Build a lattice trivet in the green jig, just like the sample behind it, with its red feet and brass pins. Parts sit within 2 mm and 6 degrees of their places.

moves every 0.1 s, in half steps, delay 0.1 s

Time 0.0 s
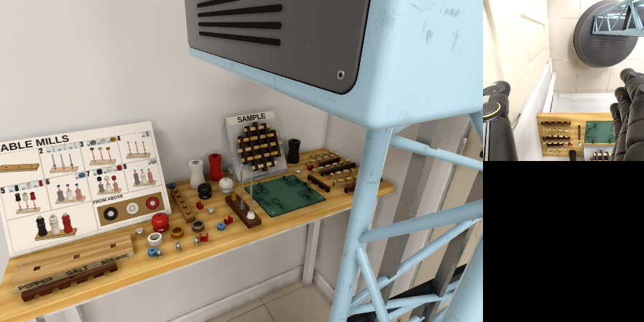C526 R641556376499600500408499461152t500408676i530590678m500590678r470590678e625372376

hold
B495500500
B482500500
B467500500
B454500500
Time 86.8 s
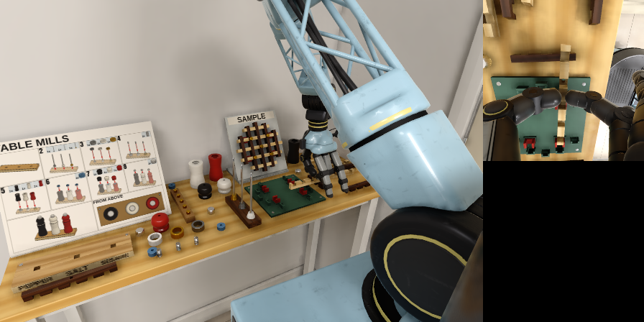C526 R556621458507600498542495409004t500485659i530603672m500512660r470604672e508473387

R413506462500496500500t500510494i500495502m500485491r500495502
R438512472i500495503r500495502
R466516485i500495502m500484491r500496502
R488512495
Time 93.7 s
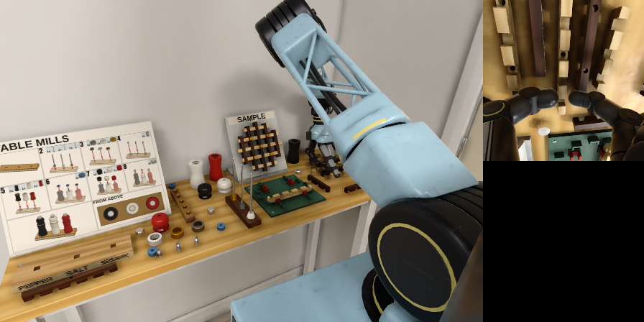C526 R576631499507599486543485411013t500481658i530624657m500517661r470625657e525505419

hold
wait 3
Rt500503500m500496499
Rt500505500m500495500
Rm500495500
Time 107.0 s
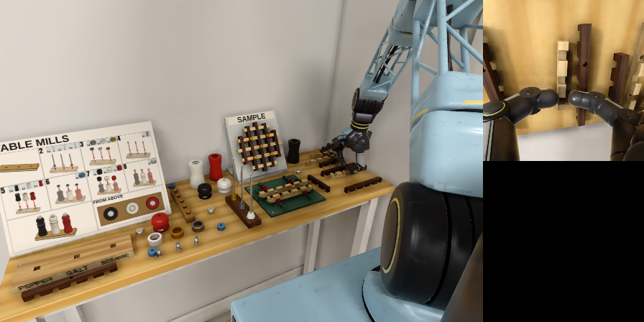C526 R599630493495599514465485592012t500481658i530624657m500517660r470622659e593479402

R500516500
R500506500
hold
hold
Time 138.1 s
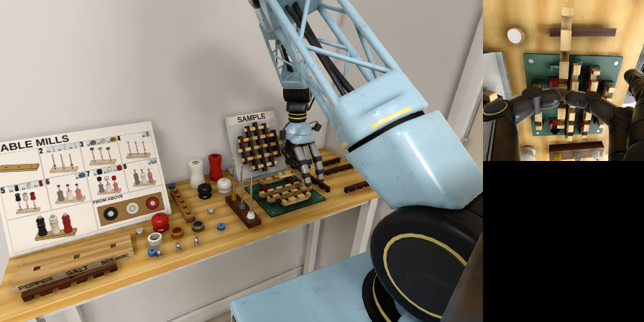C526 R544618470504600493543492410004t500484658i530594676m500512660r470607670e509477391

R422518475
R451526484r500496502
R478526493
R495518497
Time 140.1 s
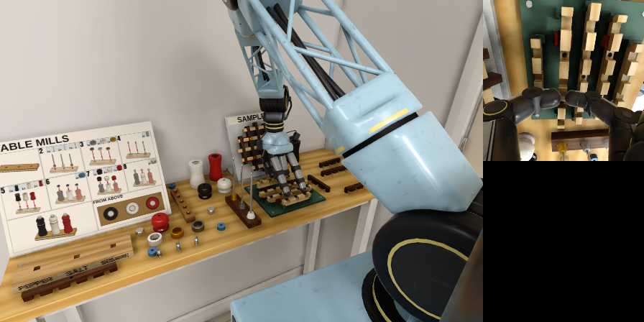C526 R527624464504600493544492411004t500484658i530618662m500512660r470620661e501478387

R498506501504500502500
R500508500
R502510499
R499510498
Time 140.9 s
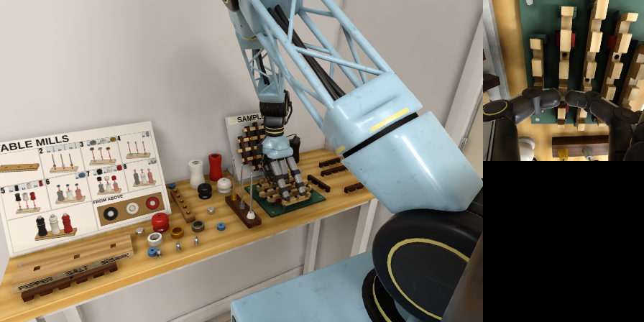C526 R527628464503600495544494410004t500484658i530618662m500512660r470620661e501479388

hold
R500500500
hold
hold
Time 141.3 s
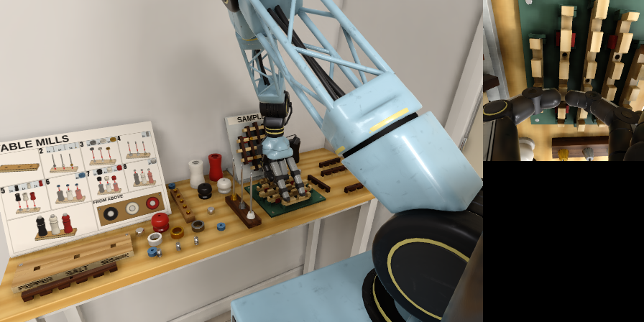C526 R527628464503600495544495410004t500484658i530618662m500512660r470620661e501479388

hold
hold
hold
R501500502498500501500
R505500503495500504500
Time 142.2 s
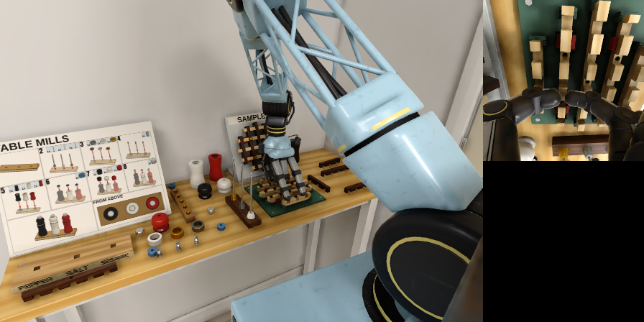C526 R527628465501600494544494410004t500484658i530618662m500512660r470620661e503479389

R496500498
R497500497
hold
R503502497
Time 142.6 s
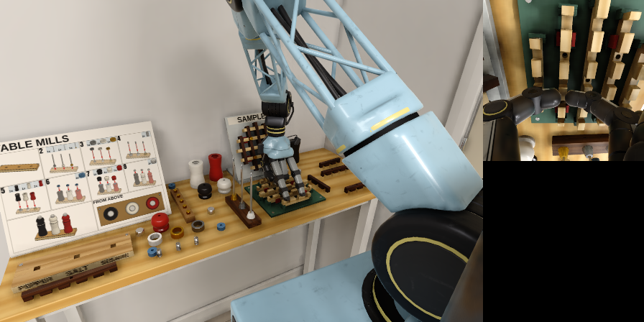C526 R527628464501600494544494410004t500484658i530618662m500512660r470620661e503478389

hold
R504500499
R504500502
R504502505
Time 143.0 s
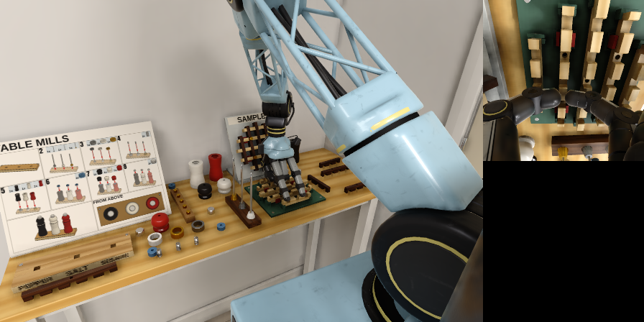C526 R527628464500600494544494410004t500485658i530618662m500512660r470620661e503478389

R503502503
R501502502
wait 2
Rt500505497i500503497m500492496r500502499
Rt500500501i500501500m500499500r500501500
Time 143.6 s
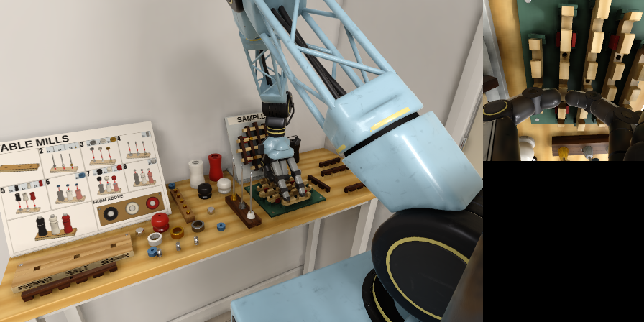C526 R527628464500600494544494410004t500485658i530619662m500512660r470620661e503479389

Rt500499500i500499500m500501500
hold
Rt500498500m500502500
Rt500497500i500499500m500502500
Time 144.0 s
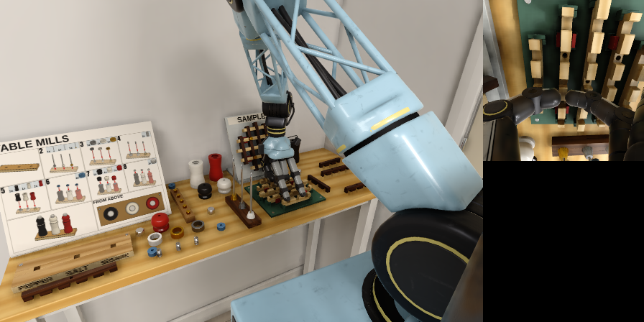C526 R527628465500600494544494410005t500484658i530616664m500513660r470618663e503479389

Rt500495500i500503497m500504500
Rt500495500i500504496m500503500r500502498
R498502501500500500500t500495501i500505495
Rt500496501i500505495
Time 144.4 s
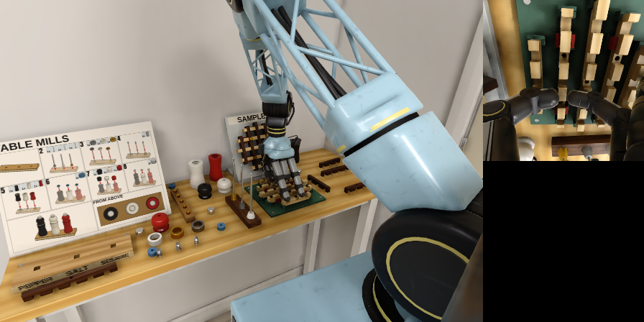C526 R527628464501600493544494410012t500481657i530615665m500516660r470617664e503479389

Rt500496501i500505494
hold
Rt500497502i500504496
Ri500502499
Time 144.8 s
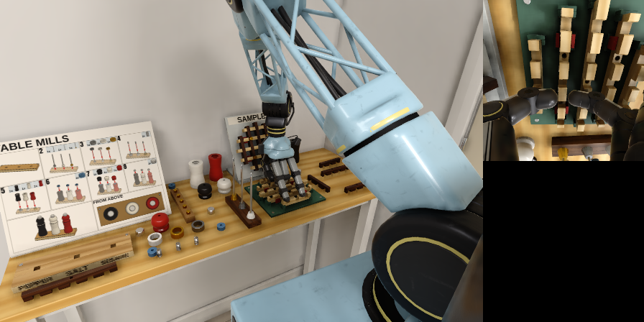C526 R527628464501600494544494410014t500480657i530617663m500517661r470616665e503479389

Rt500497503i500500501
R501494502
R507482502
R527478506t500500502r500505496
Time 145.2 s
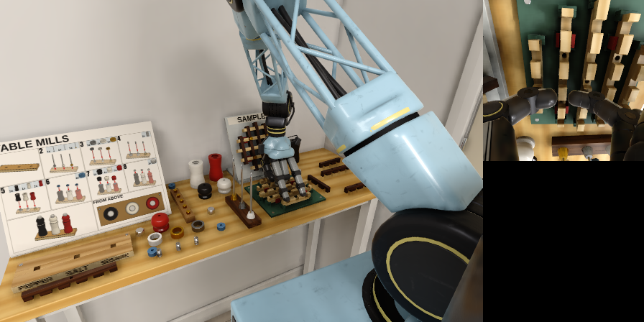C526 R527628465501600494544494410015t500478658i530619661m500517661r470616665e503478389

R562480513t500503499i500503498r500506495
R589490520499500498500i500504497
R603496524499498498500t500503498i500504496r500505495
R604500528i500502498r500505496
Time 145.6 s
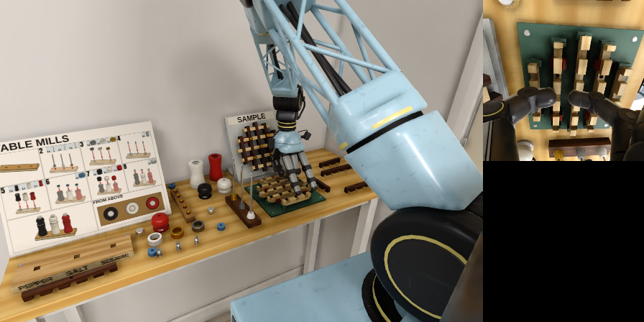C526 R539624467501600493544494410014t500479659i530622659m500517661r470619662e509477391

R604500537i500502498
R597500551500500497500i500503497r500503497
R588500564i500505496r500505496
R579500575499498498500
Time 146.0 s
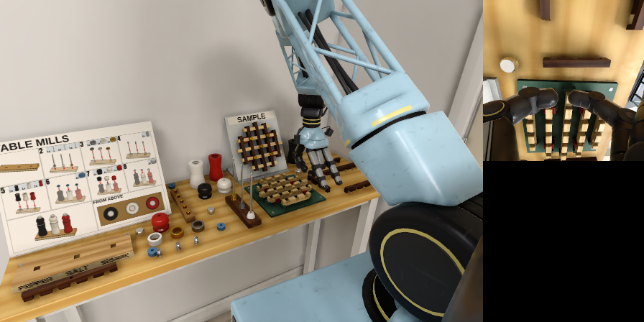C526 R562624477502600493545492411013t500481658i530621660m500517661r470620661e521483403

R572500583499498498500
R565500589i500501499r500504496
R557500593
R553502591502500499500
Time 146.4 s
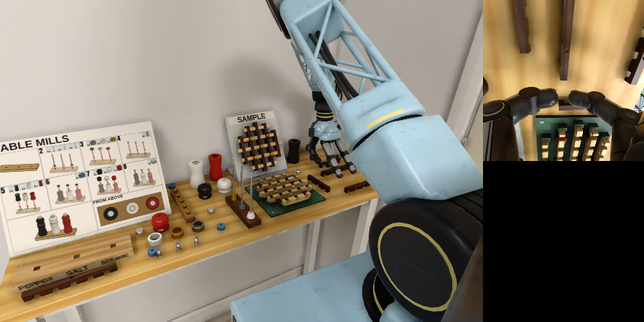C526 R577624495503600491546491412013t500481658i530625657m500517661r470623659e531496415

R549508587503498497500r500504496
R537514566r500503497
R521522540
R507520518
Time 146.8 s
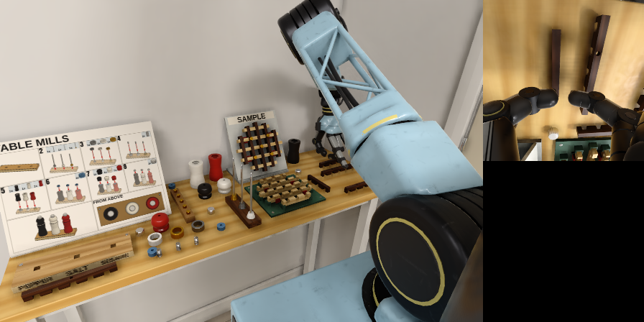C526 R586625510504600491546490412013t500481658i530625657m500517661r470622660e538506422

hold
Rr500503497
R500498500500500500500
R500500500
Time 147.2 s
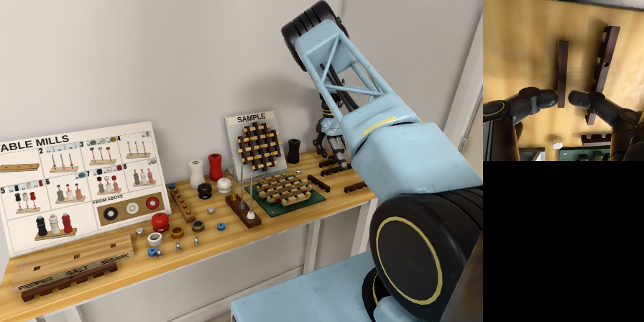C526 R587628513504600492546491412013t500481658i530625657m500517661r470620661e540509424

Rr500503497
R499504498
R497512500r500503497
R498522501r500503497
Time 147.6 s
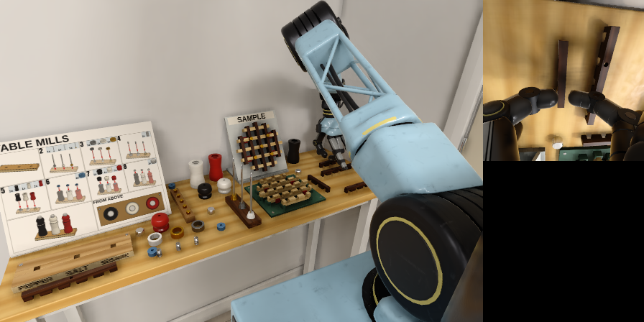C526 R587629513504600492546491412013t500481658i530625657m500517661r470619662e540509424

R500524500r500506494
R502518499
hold
R500502500
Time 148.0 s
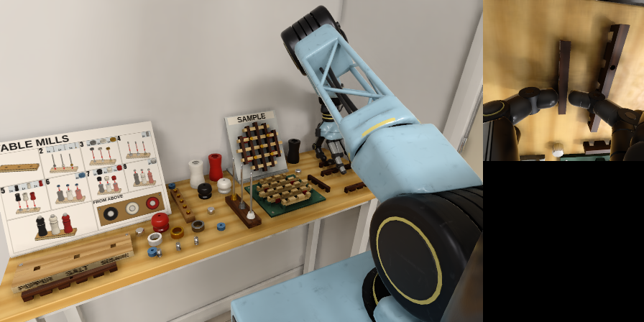C526 R587633513504600492546491412013t500481658i530625657m500517661r470618662e540511425

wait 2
Rt500503500m500496500
R500498500t500505500m500494500
hold
Rt500499500m500499499
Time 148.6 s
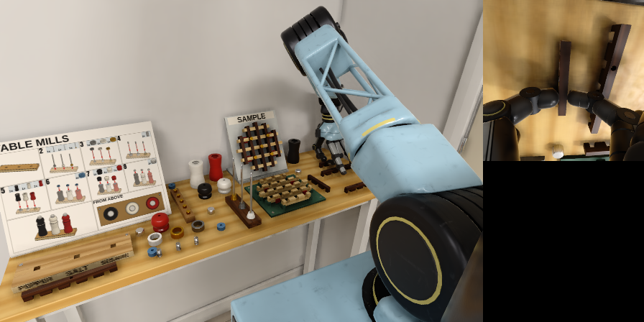C526 R586633513504600492546491412008t500483658i530625657m500514661r470619662e540511425

Rt500502498i500498502m500495496r500504496
Ri500496504r500503498
Rt500504498i500495504m500494497r500502499
Rt500503499m500496499r500501499
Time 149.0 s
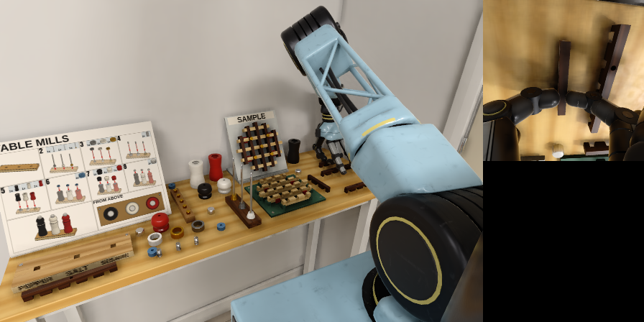C526 R587633513504600492546491412005t500483657i530622659m500512659r470619662e540511425

Ri500497502
Rt500504498i500494504m500495498r500498501
R500494500i500493505m500494498r500499500
R499480498t500505497i500493505m500493497
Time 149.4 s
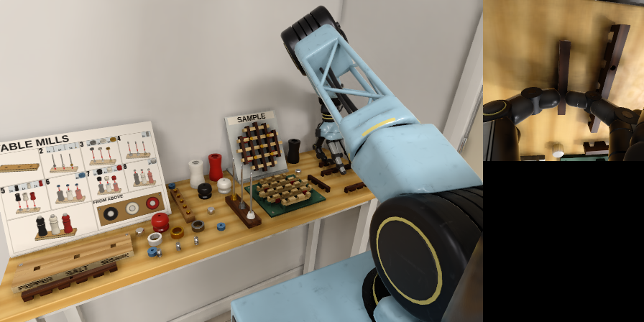C526 R587632513504600492546491412005t500484658i530618662m500512659r470616664e540511425

R492464488500490500500i500494504m500492496r500502499
R479450470500474500500t500506497i500494504m500491496r500503498
R468452454500456500500
R459464441500444500500t500507496i500495503m500490495r500499500
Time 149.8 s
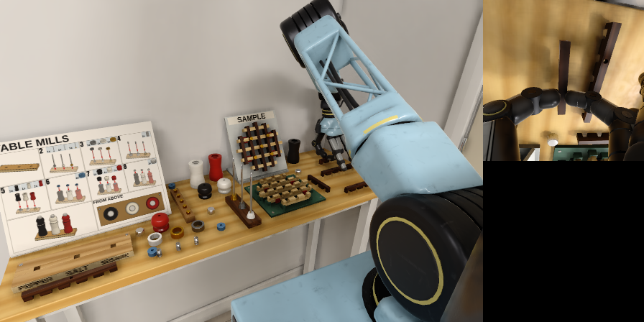C526 R584625509505600493557491419005t500484658i530609669m500512660r470614666e537500419

R453478434500438500500t500508496i500495503m500489494r500498501
R454486432500436500500t500509495i500495503m500488493r500498501
R452492430499436498500i500495503m500487493r500494504
R454496429499436498500i500495503m500486493r500492505
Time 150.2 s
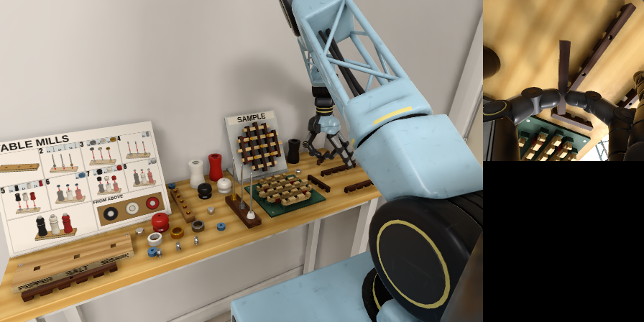C526 R575621497507600496585492448005t500484658i530604671m500512660r470612667e533488411

R452498430499438498500
R452498430500438500500t500510494i500495502m500485491r500494504
R452500430500436500500i500496502r500494503
R454500429500436500500
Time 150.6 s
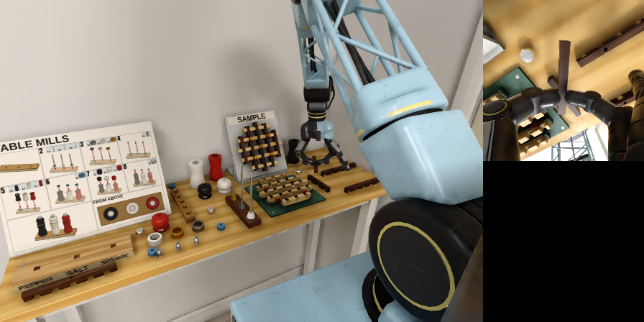C526 R564620480508600501600492498004t500484658i530598675m500512661r470604672e533471397

R455500430497440500500i500498501
R455502433497448500500i500498501r500496502
R464508447498464501500r500495502
R475514466498482501500
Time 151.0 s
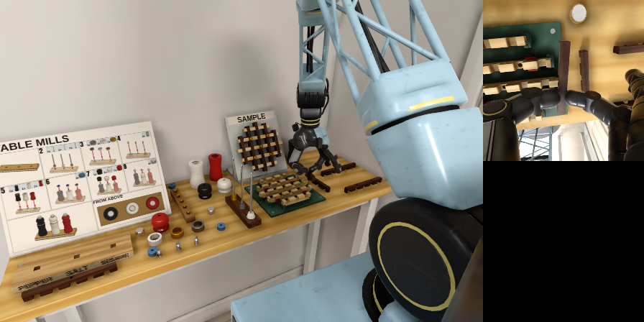C526 R556620467508600504593491536004t500484658i530596676m500512661r470600674e534465390

R490514482
R496508495
R500502497500500500500
hold
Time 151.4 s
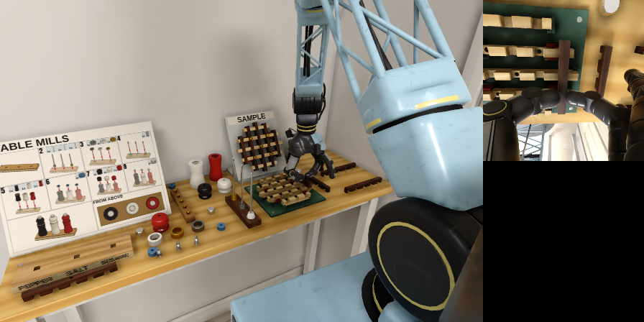C526 R553623462507600504590492543004t500484658i530595676m500512661r470595676e534463388

R500500500
R501500502
R503502500500500497500
R503504500
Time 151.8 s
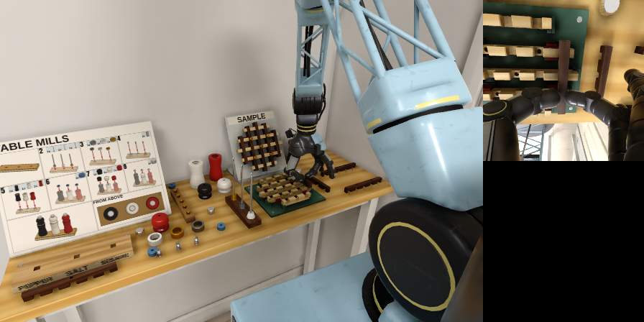C526 R553623462508600504590491544004t500484658i530595676m500512661r470595676e534464389

R500508500502500499500
R501510502502500499500
R503512500
R500510500
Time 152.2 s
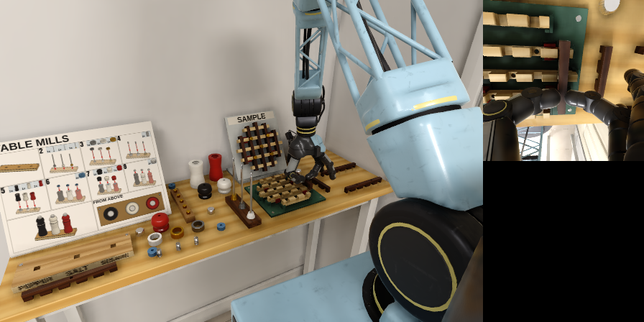C526 R553625462509599505589490544004t500484658i530595676m500512661r470595676e533464389

R500510500
R500510500
R500510500
R500510500
